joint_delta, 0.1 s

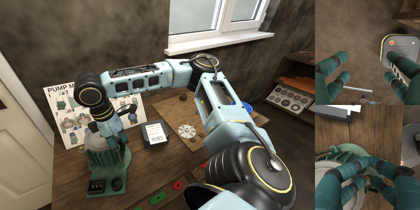R joints 108 52 -99 117 101 -99 -93, 399 -209 188, -6 -15 -99, -92 39 0, 0, tips 18 -3 130, 19 7 130, -19 12 130, -19 -11 130. L joints 129 102 -101 128 -79 115 -60, 303 400 241, 0 0 -100, 0 -100 0, 56, tips 19 36 131, 19 -36 131, -19 -37 131, -19 36 131. Torso joints 620. Base. Head -49 37. Camera 109 -65 574, 52 -60 -61, -76 -65 0

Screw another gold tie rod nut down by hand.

R517499477475568518870500t500499499i500498498m500497499r500504499 L500500500500501501500499t500500500i500500500m500500500r500500500 B500500500 E501500
